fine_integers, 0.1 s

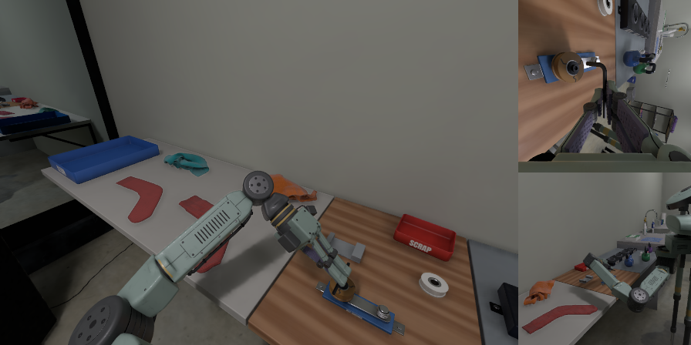R 602 -76 117, -34 -77 -54, -27 -47 84, 5. Base. Camera 245 18 525, 87 18 -46, 20 -98 0
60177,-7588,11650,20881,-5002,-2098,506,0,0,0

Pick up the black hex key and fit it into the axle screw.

59573,-7417,10671,20610,-4287,-2340,0,-10,-4,0
